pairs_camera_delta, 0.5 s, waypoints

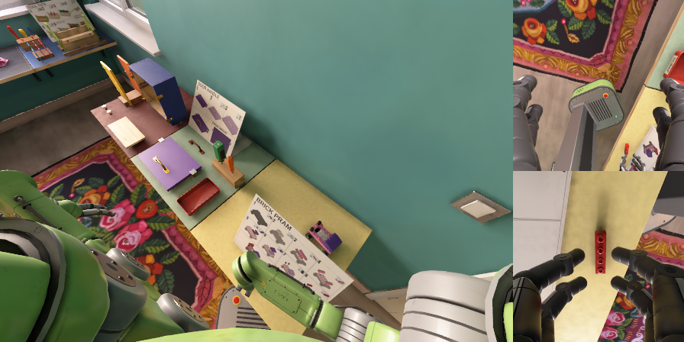R -24 424 793, 0 57 82, -48 72 -50, 28, tips 18 -22 147, 18 22 147, -18 22 146, -18 -22 147. L -531 186 637, 0 57 82, 51 -71 49, 126, tips 18 74 147, 18 -74 147, -18 -74 147, -18 74 147. Base. Camera 959, 0 -57 -82

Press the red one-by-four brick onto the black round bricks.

R: position x=-1 y=+24 z=+29 rotation rx=-0.1 ry=+0.3 rz=+0.7 grip=-1 thumb thumb_x=+0 thumb_y=+0 thumb_z=+0 index index_x=+0 index_y=+0 index_z=+0 middle middle_x=+0 middle_y=-1 middle_z=+0 ring ring_x=+0 ring_y=+0 ring_z=+0 | L: position x=+0 y=+0 z=+0 | base forward=+0 left=+0 turn_left=+0.0
